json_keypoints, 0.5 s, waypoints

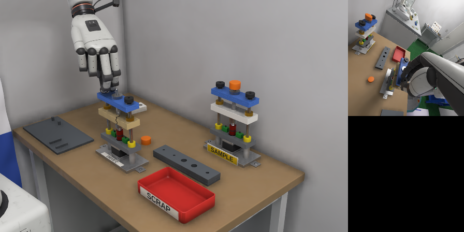R 557 156 219, -1 1 -100, -35 -94 0, 14, tips 23 51 176, 34 86 177, 8 86 177, -14 59 81, -31 59 73. Base. Camera -166 -754 651, 67 61 -42, 66 -75 -1
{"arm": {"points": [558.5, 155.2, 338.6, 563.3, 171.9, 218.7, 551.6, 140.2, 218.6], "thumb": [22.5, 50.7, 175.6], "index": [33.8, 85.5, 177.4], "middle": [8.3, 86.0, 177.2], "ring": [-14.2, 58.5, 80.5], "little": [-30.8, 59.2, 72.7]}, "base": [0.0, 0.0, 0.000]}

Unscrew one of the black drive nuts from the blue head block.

{"arm": {"points": [554.8, 156.7, 339.9, 546.9, 163.4, 220.0, 560.3, 148.2, 219.9], "thumb": [21.4, 70.6, 168.6], "index": [31.9, 75.9, 174.3], "middle": [8.3, 76.4, 173.3], "ring": [-15.0, 61.5, 78.9], "little": [-30.2, 59.1, 72.4]}, "base": [-0.1, 0.0, 0.000]}
